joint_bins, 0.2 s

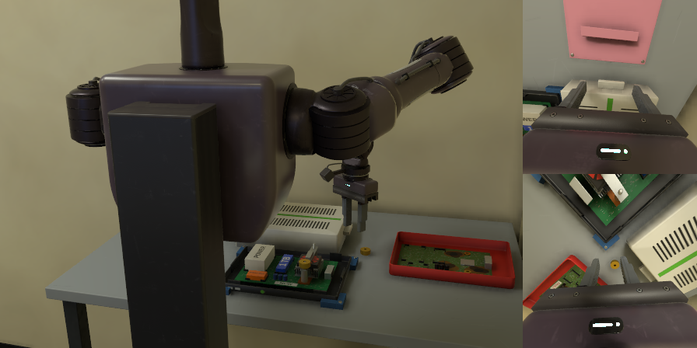R joints 107 34 -128 96 -61 11 7, 503 -197 942, 0 0 -100, 61 79 0, 38. L joints 90 12 -114 50 -72 15 40, 621 144 923, 0 0 -100, 100 -1 0, 85. Torso joints 794. Base. Camera -855 -374 1503, 91 28 -30, 28 -96 -3

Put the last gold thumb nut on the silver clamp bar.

117 126 138 101 118 133 43 89 128 128 128 128 128 128 128 197 127 128 128 128
